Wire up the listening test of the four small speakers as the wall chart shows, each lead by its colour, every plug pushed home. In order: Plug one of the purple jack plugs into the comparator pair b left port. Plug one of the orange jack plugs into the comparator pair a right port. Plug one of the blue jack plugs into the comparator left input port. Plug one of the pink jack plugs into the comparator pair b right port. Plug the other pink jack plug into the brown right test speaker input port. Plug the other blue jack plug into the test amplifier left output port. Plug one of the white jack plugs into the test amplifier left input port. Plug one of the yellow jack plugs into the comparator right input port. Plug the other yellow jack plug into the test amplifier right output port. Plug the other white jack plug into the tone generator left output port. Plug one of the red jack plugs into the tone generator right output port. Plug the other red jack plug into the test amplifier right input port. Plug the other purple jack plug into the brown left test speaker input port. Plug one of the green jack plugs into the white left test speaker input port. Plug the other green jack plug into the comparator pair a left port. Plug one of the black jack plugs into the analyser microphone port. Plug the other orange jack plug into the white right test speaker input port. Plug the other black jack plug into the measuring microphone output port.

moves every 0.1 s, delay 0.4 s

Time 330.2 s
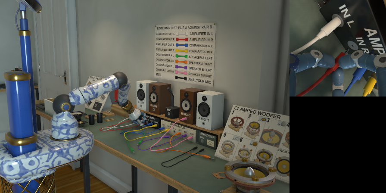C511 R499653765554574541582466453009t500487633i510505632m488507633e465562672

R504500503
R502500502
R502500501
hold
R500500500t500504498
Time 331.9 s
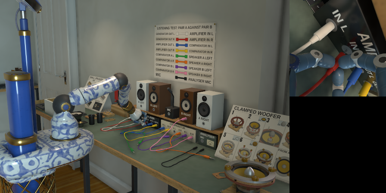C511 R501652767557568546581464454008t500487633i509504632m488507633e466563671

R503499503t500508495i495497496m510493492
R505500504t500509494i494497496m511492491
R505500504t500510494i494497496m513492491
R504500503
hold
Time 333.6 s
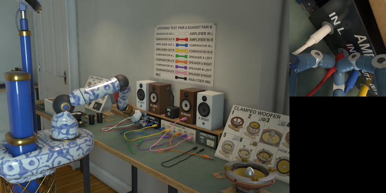C511 R502652768562560551578460452008t500486633i507504629m489508633e467566671

Rt500499501m498500501
Rt500500501m499500501
Rt500502501i498499501m501499501
Rt500505500i496498500m504498500
Rt500505500m505498500
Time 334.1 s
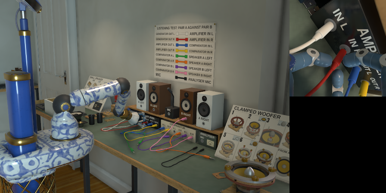C511 R500652766567548556574456449019t500482632i515509632m484509632e468570670

Rt500505500i495497500m505498500
Rt500505500i496497500m505498500
Rt500505500i496497500m505497500
Rt500500499i495497500m501500500
R501500500t500504497i495497497m505497496
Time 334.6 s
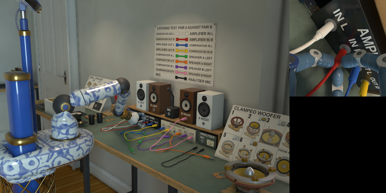C511 R500653766568548556574456449012t500486633i512507632m487507633e468570670

Rt500512491i486492488m515491487
Rt500518487i480489480m522487480
Ri481489481m521488480
R501500500i481489481m522487479
R502499501t500519484i480488481m524486476
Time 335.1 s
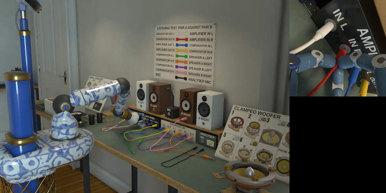C511 R500652766568548556574456449007t500488633i508504633m489506634e468570670

R503498502t500520484i479488481m525485475
R505498503i482490484m523486476
R507498505t500519484
R509498506
R509498506
R508499505
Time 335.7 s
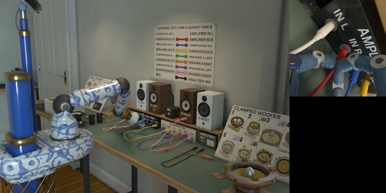C511 R500653766567549556574456449002t500489633i504502628m490506633e468569670

hold
hold
R505499503t500521482i482489483m526486473
R503499501i481489483m526485473
Rt500515487i487493489m520489480
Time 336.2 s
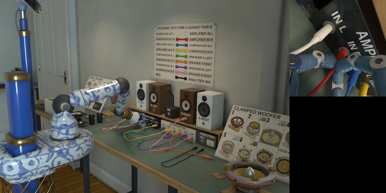C511 R501652767567549556574456449002t500489634i504502628m490506634e468570670

R502499500t500503495i500500499m507496492
Rt500494499i510506504m496502498
R501499500t500499499i507504505m500501499
R498497498t500494500i513508506m494504500
R497494497t500493500i509505503m492505501
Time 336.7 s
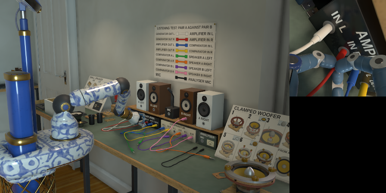C511 R501652767567549556574456449002t500489634i504502628m490505634e468569670

R495491494500501501500t500492499m492505500
R494488491499502501500t500497500i502501500m494504500
R496486485498503502500e500484491
R499486480497505504500m501500500e501482486
R504486473497506505500t500501500m502499500
